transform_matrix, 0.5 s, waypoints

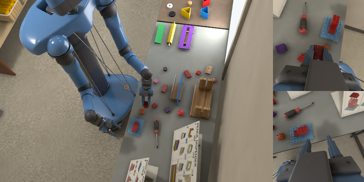R 493 -358 117, 66 17 -74, 25 -97 0, 50. L 539 -79 87, 31 -61 -73, -89 -45 0, 30. Base. Camera 1080 -596 1779, -35 30 -89, 81 57 -13
right matrix: 0.712 0.251 0.655 0.493 0.184 -0.968 0.171 -0.358 0.677 -0.001 -0.736 0.117; gripper: 0.050
left matrix: 0.332 -0.891 0.311 0.539 -0.651 -0.455 -0.608 -0.079 0.683 0.000 -0.731 0.087; gripper: 0.030
base: 0.000 0.000 0.000

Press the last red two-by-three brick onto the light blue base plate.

left matrix: 0.247 -0.939 0.239 0.539 -0.683 -0.344 -0.645 -0.189 0.688 -0.004 -0.726 0.084; gripper: 0.000
